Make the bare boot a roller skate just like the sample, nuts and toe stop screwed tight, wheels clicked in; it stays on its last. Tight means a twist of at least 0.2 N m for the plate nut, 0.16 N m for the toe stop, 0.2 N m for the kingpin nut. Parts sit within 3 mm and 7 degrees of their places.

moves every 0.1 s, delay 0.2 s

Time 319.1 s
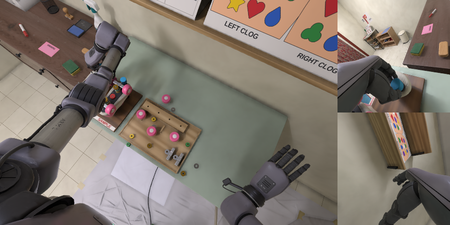C570 R591643259582544536518420557096t515488623i526605624m505606625r484606622l460602603e512647152 L411678382501600500598499521026t515476624i522432625m505438626r489460566l473462559e431625303 E533569

L501500501500549500500t501491498i500506499
L501499501500550499500t501490498i499507499m500504499r500500497
L501499501500550499500t501489497i499508498m500505498r500500497l500500498
L502499501500549499500l500500498
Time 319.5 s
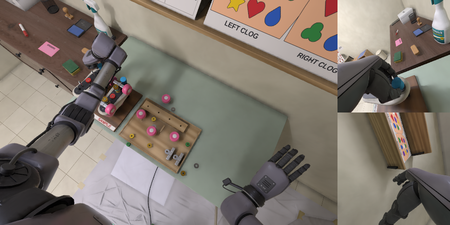C570 R591643259582544536518420557096t515488623i526605624m505606625r484606622l460602603e512647152 L411678382499600499588500453022t515473624i522433626m505439625r489460563l473462556e414635288 E533569

L502499501500549499500t501487496r500500497l500500498
L501499500500549498500t501485496i499508498m500505498l500499498
L500499500500549498500t501484496r500499497l500499498
L500499501500546498500t501483495i499510497m500506498l500499498
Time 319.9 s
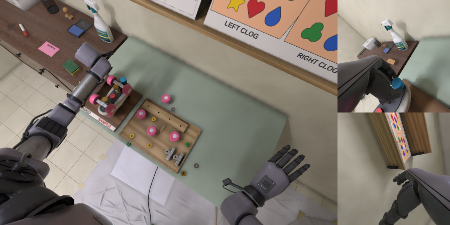C570 R591643259582544536518420557096t515488623i526605624m505606625r484606622l460602603e512647152 L412678381498600499532500405021t515473624i522434625m505440624r489460560l473462554e391629280 E533569

L500499501500544498500r500499498l500499498
L499499500500539498500
L498499500500534499500r500499499l500499499
L498499500500519499500
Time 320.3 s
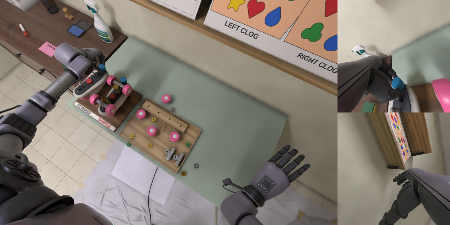C570 R591643259582544536518420557096t515488623i526605624m505606625r484606622l460602603e512647152 L413678381499600500464499407020t515472624i522434625m505441624r488459557l472461552e380617282 E533569

L499499501499506499500
Lt501487497i499510498m500504499r500499499
Lt501490498i499508498m500503499
Lt501492498i500506498m500502499
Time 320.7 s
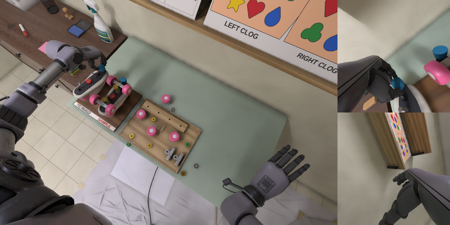C570 R591643258582544536518420557096t515488623i526605624m505606625r484606622l460602603e512647152 L412678381500600500442500418020t515472624i522433625m505441625r488458556l472460551e380615285 E533569

L500500500500499500500t500497499i500502499m500501499
L501500499500496500500t500500499i500499500m500500499r500501501
L502499499500484500500
L502498499500471500500t500501500i500499500m500499500
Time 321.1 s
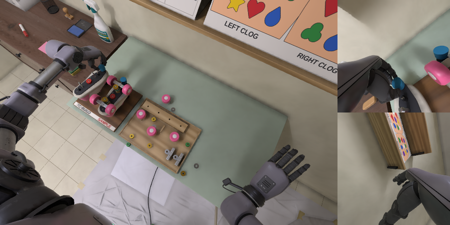C570 R591643259582544536518420557096t515488623i526605624m505606625r484606622l460602603e512647152 L412678381500600500444500417023t514473624i522432625m505440625r488457556l472460551e379615284 E533569

L502497499500462500500i500499500
L502497500500458501500t501502500i500497500m500496500
L502497501500455501500t501505500i500495500m500492500r500501503l500501502
L502498501501452501500t501505500i500497500m500490500r500501505l500501504
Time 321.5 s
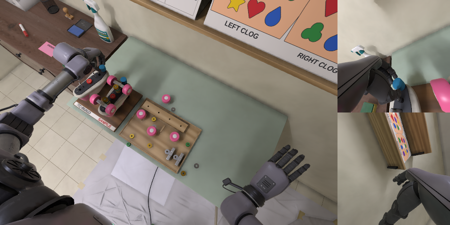C570 R591643259582544536518420557096t515488623i526605624m505606625r484606622l460602603e512647152 L413677381500600499494499400026t514476624i522431625m505438625r488458557l472460551e383623280 E533569

L501499501501452501500t501504501i500499500m500493501r500502506l500501504
L500500501500452501500t500501501m500496501r500501505l500501505
L499500501500451501500t500498500r500501504l500501504
L500500500499452501500r500500503l500501504
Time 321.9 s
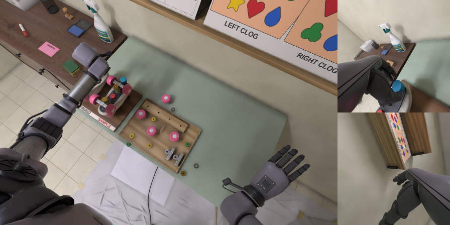C570 R591643259582544536518420557096t515488623i526605624m505606625r484606622l460602603e512647152 L413676381501600500561500421038t515481625i523428625m505429625r489460563l473461556e403634283 E533569

L500502500499451501500
L500504500499451501500t500498500
L500505500499451501500
L500504500499456501500
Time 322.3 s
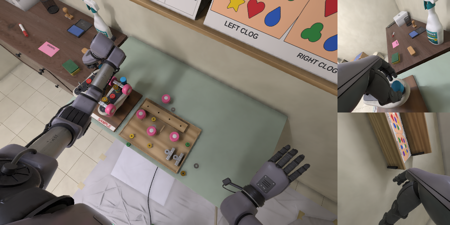C570 R591643259582544536518420557096t515488623i526605624m505606625r484606622l460602603e512647152 L413677381501600500598499483036t515479624i523428625m505428625r489460566l473462560e424632295 E533569

L500501499499472501500
hold
L500501498500499501500
hold
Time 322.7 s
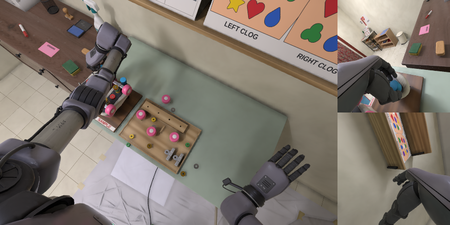C569 R590642260582544537518420557096t515488623i526605624m505606625r484606622l460602603e512646152 L411677381500600500597500525035t515478624i523428625m505428625r489460566l473462560e433621305 E533569

hold
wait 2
L500501499
hold
Lt501499500
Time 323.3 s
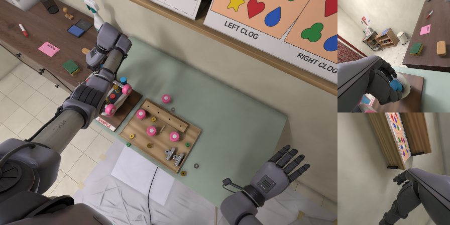C570 R591643259582544536518420557096t515488623i526605624m505606625r484606622l460602603e512647152 L413678381500600500597500524036t515479624i523428625m505428625r489460566l473462560e434623305 E533569

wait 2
Li500504500m500504500
Lt499500500i500505500m500505500
Li499505500m500505500
Li499505500m500505500
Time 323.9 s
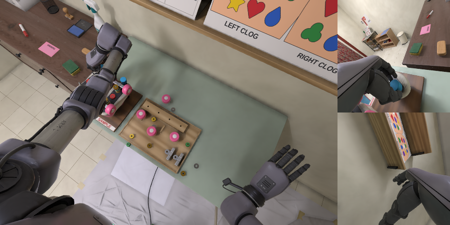C570 R591643259582544536518420557096t515488623i526605624m505606625r484606622l460602603e512647152 L413678381500600500597500524033t515478625i522431625m505431625r489460566l473462560e434623305 E533569

Li499505500m500505500
Li499506500m500505500
Li499506500m500506500
Li499506500m500506500
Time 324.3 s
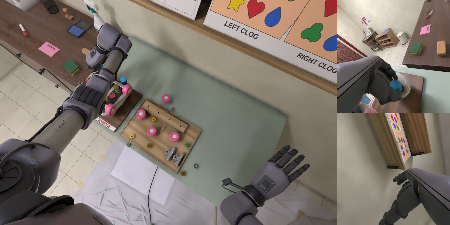C570 R591643259582544536518420557096t515488623i526605624m505606625r484606622l460602603e512647152 L413678381500600500597500524027t515479625i522437626m505437626r489460566l473462560e434623305 E533569

L500501501500511500500t500497500i500502500m500501500
L500501501500530499500t501490498i500503498m500503498l500500499
L500501500500544499500t501483497i500505498m500505497r500500497l500500497
L500500500500549500500t502480495i499508497m500509496
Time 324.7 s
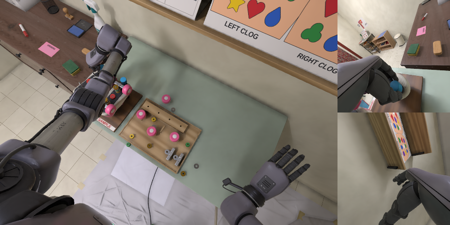C569 R591643259582544536518420557096t515488623i526605624m505606625r484606622l460602603e512647152 L413679381500600500600500504024t515478625i522440626m505439626r489460566l473462559e430628300 E533569

L501500500501550500500t501481495i499509497r500500497
L500500500501549500500i499510497m500510496r500500497l500500498
L499500500500549500500t500482496l500500498
L500499500500549499500r500500497l500500498
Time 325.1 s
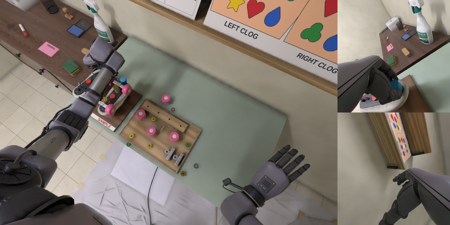C570 R591643259582544536518420557096t515488623i526605624m505606625r484606622l460602603e512647152 L413679381499600500576500435022t516476624i522440625m505439626r489460562l473462556e411636285 E533569

L500499499500549499500m500509496r500499497l500500498
L499500499500549499500
L499499500501541499500t496481495r500499497l500499498
L498499500501527499500
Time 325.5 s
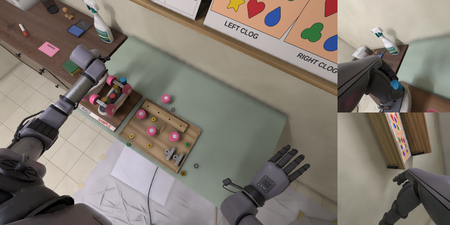C570 R591643259582544536518420557096t515488623i526605624m505606625r484606622l460602603e512647152 L414679381499600499512499401021t520476625i522440626m505440625r488459558l473462554e389628279 E533569

L500500500500497500500t492482495i499511496r500499498l500499498
hold
hold
Lt494482495i499510496r500499500l500499499
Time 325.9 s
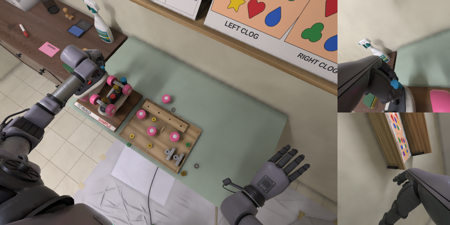C569 R591643258582544536518420557096t515488623i526605624m505606625r484606622l460602603e512647152 L414679381499600500501500400021t518476624i522441626m505440625r488458556l473461552e387626279 E533569

hold
hold
L497500502500497500500
L495500504500493500500t493482495i499509497l500499500
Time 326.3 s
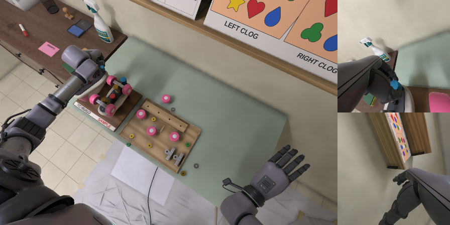C570 R591643259582544536518420557096t515488623i526605624m505606625r484606622l460602603e512647152 L414679381499600500501500400021t517476624i522441625m505440625r488457556l472460551e387626279 E533569

L494500505500491500500
L494500506500490500500
L494501506500490501500
L495501505500491501500
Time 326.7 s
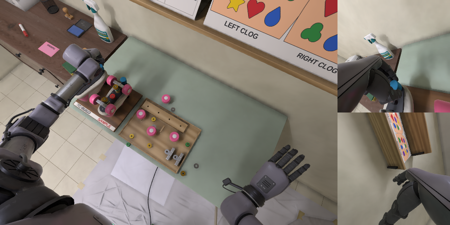C570 R591643259582544536518420557096t515488623i526605624m505606625r484606622l460602603e512647152 L412679383500600499515499401021t515476624i521441625m505439626r488457556l472460551e390628280 E533569

L497500503501494500500
L498500501
hold
hold
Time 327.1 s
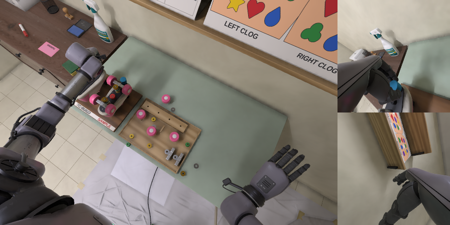C570 R591643259582544536518420557096t515488623i526605624m505606625r484606622l460602603e512647152 L410679384500600500525500403021t514476624i521441625m505439626r488457556l472459551e393629281 E533569

Lt498489498i500505499m500506498
Lt500498500i500501500m500501500
Lt500501500i500499500m500499500
hold
Lt499500500i500499500m500499500
Lt499500500i500499500m500499500
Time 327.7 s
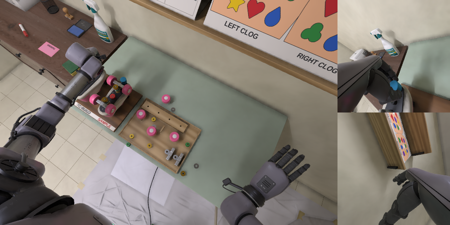C570 R591643259582544536518420557096t515488623i526605624m505606625r484606622l460602603e512647152 L410679384499600500525500403025t515478625i522440626m505438626r488457556l472459551e393629281 E533569

Lt499504500i500496500m500496500
Lt499507499i501488499m500490499r500502504l500502503
Lt500506499i501488499m500490499r500503506l500501504
Lt501502500i501491500r500503507l500501504
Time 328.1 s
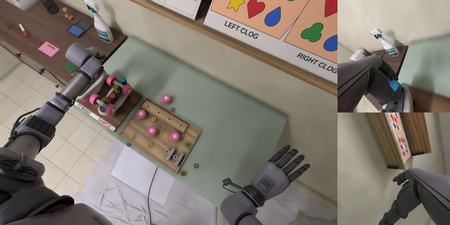C570 R591643259582544536518420557096t515488623i526605624m505606625r484606622l460602603e512647152 L410679384499600500524500403033t514482625i522435625m505433626r488458557l472460551e393629281 E533569

Lt501498500m500498500r500501506l500501505
Lt501496500
Lt500496500l500501504
L500499500t500497500r500500501
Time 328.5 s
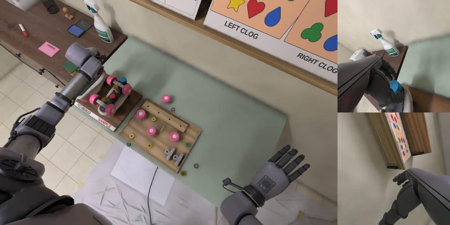C570 R591643259582544536518420557096t515488623i526605624m505606625r484606622l460602603e512647152 L410679384499600500524500403042t515483624i523426625m505427625r489460565l473462557e393629281 E533569

L500498500
L500497500
L500495500
L500491500
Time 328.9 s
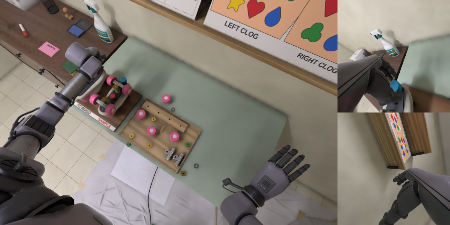C570 R591643259582544536518420557096t515488623i526605624m505606625r484606622l460602603e512647152 L410678384499600500524500403039t515480624i523426625m505427625r489460566l473462560e392629281 E533569

L500490500
hold
L500499500
hold
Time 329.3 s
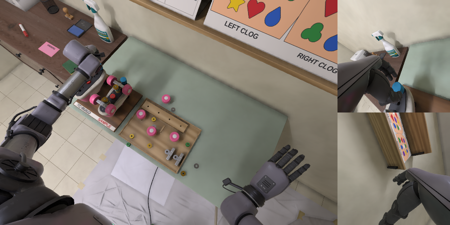C570 R591643259582544536518420557096t515488623i526605624m505606625r484606622l460602603e512647152 L410675384499600500524500403039t515480624i523426625m505427625r489460566l473462560e390627282 E533569

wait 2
Lt500505501i501493501m500507497
Lt500516502i502482502m500521482
Lt500526500i503474500m500529462
Lt500526498i502478498m500519461
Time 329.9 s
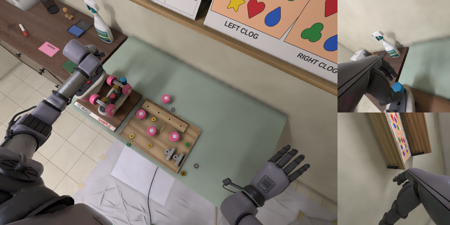C570 R591643259582544536518420557096t515488623i526605624m505606625r484606622l460602603e512647152 L410675384499600500524500403041t515483625i523422626m505431623r489460566l473462560e391627282 E533569

Lt500517497i501487497m500507470
Lt500508498m500502488
Lm500501493
Li500499500
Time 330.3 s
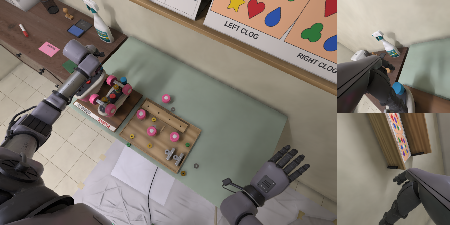C570 R591643259582544536518420557096t515488623i526605624m505606625r484606622l460602603e512647152 L410675384499600500524500403070t515510624i526397625m505455579r489460566l473462560e391627282 E533569

hold
L504499499499502500500t500492501i499508501
L510497496499506500500t500489501i499512501
L519496491500511500500t500487501i499511501
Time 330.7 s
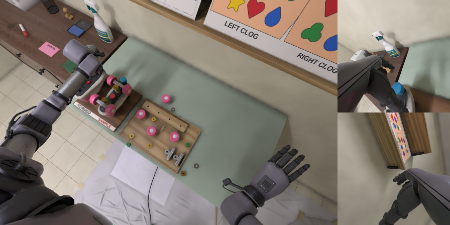C570 R591643259582544536518420557096t515488623i526605624m505606625r484606622l460602603e512647152 L410675384499600500524500403071t515512623i526395625m505456575r489460566l473462560e391627282 E533569

L528495486500515500500t500489497i499509498
L537494482500520500500t500489492i499509494
L545494479500525499500t500489487i499510489
L549496477500527499500t500490487i499510487
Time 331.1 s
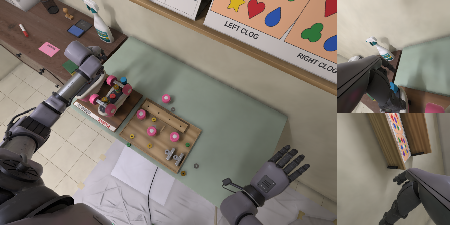C570 R591643259582544536518420557096t515488623i526605624m505606625r484606622l460602603e512647152 L420673379499600500505500400047t515496623i524411625m505456575r489460566l473462560e389628279 E533569

L551499476499528499500t500490491i499509490
L553500474499528499500t500491496i499509495
L552500475500528499500t501500500i500501500
L551500476500528499500t501494499i500506498m500500498r500500499l500500498
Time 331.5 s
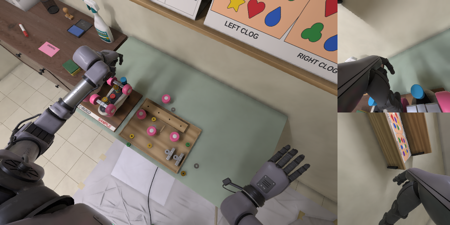C570 R591643259582544536518420557096t515488623i526605624m505606625r484606622l460602603e512647152 L442672369499600500464499407027t515482609i524424611m505456575r489460566l473462560e395634275 E533569

L551501476499528499500t500497500i500503499m500500499r500500501l500501500
L550506477499528499500t500497499i500504498r500499500
L548513478500529499500t500495499i500505499m500500498r500499498l500500499
L544522480500529500500t500501500i500500501m500500501r500500501l500499500
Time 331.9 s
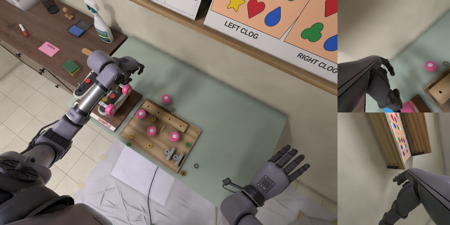C570 R591643259582544536518420557096t515488623i526605624m505606625r484606622l460602603e512647152 L464672358499600500429500429019t516477608i523430609m505456573r489460566l473463559e409642273 E533569

L540531481499529500500t500499500i500502500m500500501r500501500
L536537483499527499500t499502501i500498501r500501501l500500501
L536541483500528499500t500501500
L535541483500528500500
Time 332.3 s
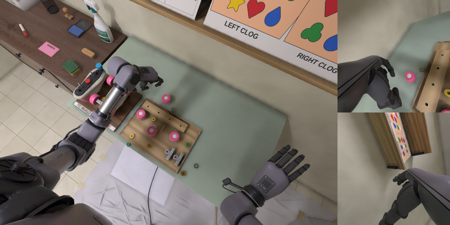C570 R591643259582544536518420557096t515488623i526605624m505606625r484606622l460602603e512647152 L483683349500600500406499466017t516476608i523432609m505456574r489460566l473462559e427647272 E533569

L535540483500528500500i500499500
L531536485500525500500
L526531487500521500500
L520523490501516500500
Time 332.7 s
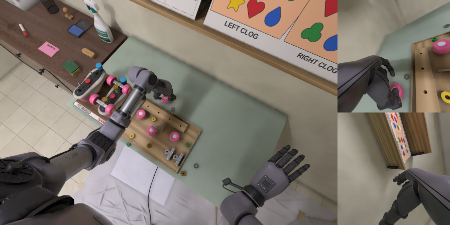C570 R591643259582544536518420557096t515488623i526605624m505606625r484606622l460602603e512647152 L498701341500600499400500508019t516477608i523430610m505456574r489460566l473462559e445646274 E533569

L514516493501511500500
L508509496500506500500
hold
hold
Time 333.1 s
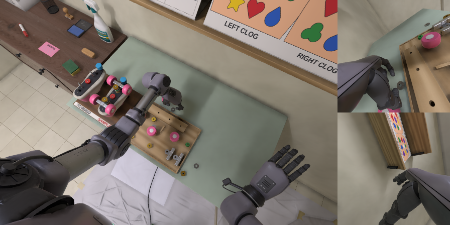C570 R591643259582544536518420557096t515488623i526605624m505606625r484606622l460602603e512647152 L506711337500600499405500530019t516477608i523430610m505456574r489460566l473462559e454643277 E533569

L500500500500500500500
hold
hold
hold
L500505500
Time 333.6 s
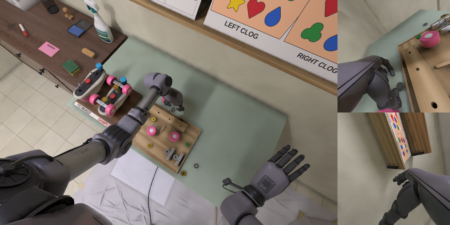C570 R591643259582544536518420557096t515488623i526605624m505606625r484606622l460602603e512647152 L507711337500600499405500531019t516477608i523430610m505456574r489460566l473462559e454643277 E533569

L500510500
L500513500
L500514501501500499500
L500512501
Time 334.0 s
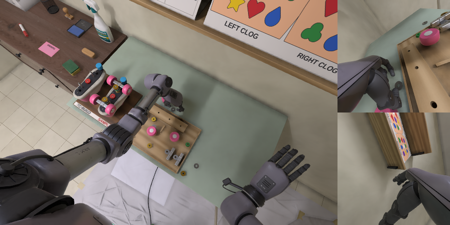C570 R591643259582544536518420557096t515488623i526605624m505606625r484606622l460602603e512647152 L507715337500600499405500531019t516477608i523430610m505456574r489460566l473462559e455642278 E533569

L500510500
hold
L500502500
hold
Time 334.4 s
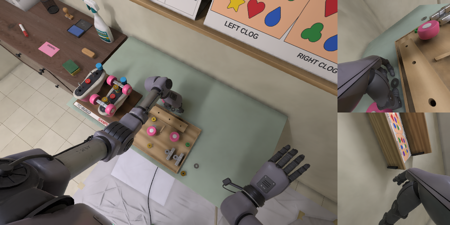C570 R591643259582544536518420557096t515488623i526605624m505606625r484606622l460602603e512647152 L507719337501600500405501531019t516477608i523430609m505456574r489460566l473462559e456641280 E533569

hold
Lt500497501i500503501
L500501499t499495501i499504501
hold
Li500505500
L499501499i500505500
Lt500499500i499505500
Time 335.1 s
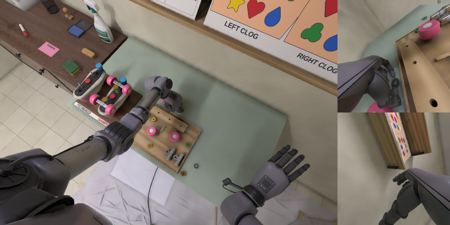C570 R591643259582544536518420557096t515488623i526605624m505606625r484606622l460602603e512647152 L507718338501600500405501531013t515473608i523434610m505456574r489460566l473462559e456641280 E533569

Lt500498500i499505500
Lt500501500i500501500
Lt501498499i500502498m500500499r500499499l500500499
Lt501497499i500503498m500500497r500500497l500500497
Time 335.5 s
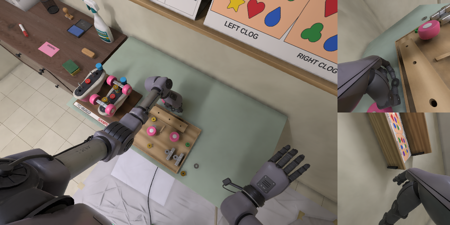C570 R591643259582544536518420557096t515488623i526605624m505606625r484606622l460602603e512647152 L507718337501600500405501531010t515472608i522439610m505456574r489460566l473462559e455641280 E533569

Lt501495499i500504498
Lm500500497r500500497
Lm500500497r500500497l500500498
Li500505498m500500497l500500498
Lm500500497r500500497l500500498
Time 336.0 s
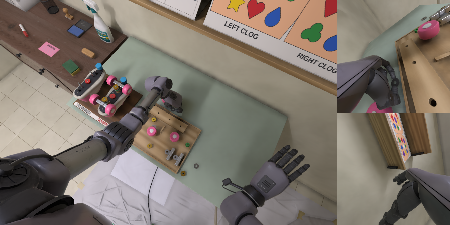C570 R591643259582544536518420557096t515488623i526605624m505606625r484606622l460602603e512647152 L507718337501600500405500531009t515472608i522439609m505456570r489460562l473462556e455641280 E533569

Lm500500497l500499498
hold
Lm500499498r500499499l500499498
hold
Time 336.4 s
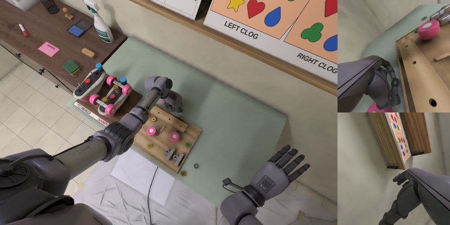C570 R591643259582544536518420557096t515488623i526605624m505606625r484606622l460602603e512647152 L507718337501600500405500531009t515472608i522439609m505456566r489460559l473462554e455641280 E533569

hold
L500499499m500500499r500499499l500499500
L500497499
L500495500
L500493501
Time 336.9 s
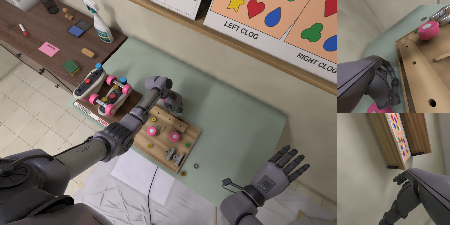C570 R591643259582544536518420557096t515488623i526605624m505606625r484606622l460602603e512647152 L507718337500600500405500531009t515472608i522439609m505455565r488458557l472460552e455641279 E533569

L500492501
L500494500
L500497500
hold
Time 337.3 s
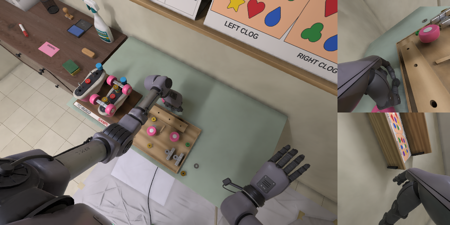C570 R591643259582544536518420557096t515488623i526605624m505606625r484606622l460602603e512647152 L507715337501600500405500531009t516472609i522440609m505455564r488458557l472460552e454642278 E533569

hold
hold
L495493501
L488486502500501500500
L480478503500502501500
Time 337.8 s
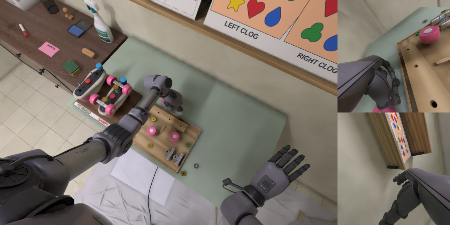C570 R591643259582544536518420557096t515488623i526605624m505606625r484606622l460602603e512647152 L507714337501600500405501531009t516472609i522440609m505455564r488458557l472460552e453642278 E533569

L473470504500503501500
L467461505499504500500
L461455506499504500500
L459453506499504500500
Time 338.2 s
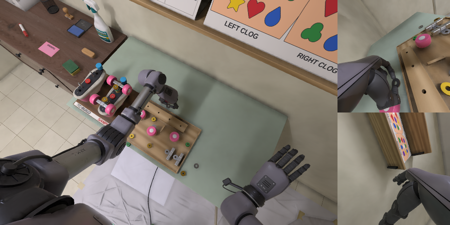C570 R591643259582544536518420557096t515488623i526605624m505606625r484606622l460602603e512647152 L497703339500600501406500534009t516472609i522440609m505455564r488458557l472460552e443644277 E533569

L458453506499504500500
L459453506499504500500
L457453507499504500500
L451462508499505500500
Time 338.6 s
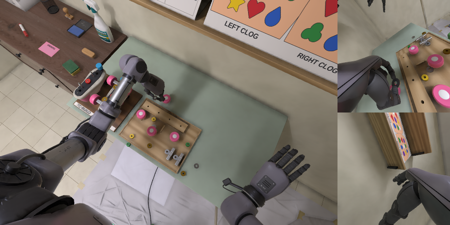C570 R591643259582544536518420557096t515488623i526605624m505606625r484606622l460602603e512647152 L479682342500600501408500539009t516472609i522440609m505455564r488458557l472460552e422641282 E533569

L444473508499505500500
L441486509499504500500
L437495510499504500500
L438500510499503500500
